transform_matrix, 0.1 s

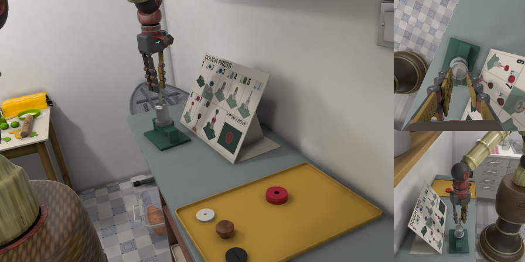R 486 526 210, -3 6 -100, 87 49 0, 28. Camera 260 -627 574, 26 86 -43, 94 -34 -11
matrix: -0.485 0.874 -0.033 0.486 0.872 0.486 0.063 0.526 0.071 0.002 -0.997 0.210; gripper: 0.028

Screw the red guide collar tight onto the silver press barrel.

matrix: -0.485 0.874 -0.034 0.487 0.872 0.486 0.062 0.519 0.070 0.001 -0.998 0.237; gripper: 0.068
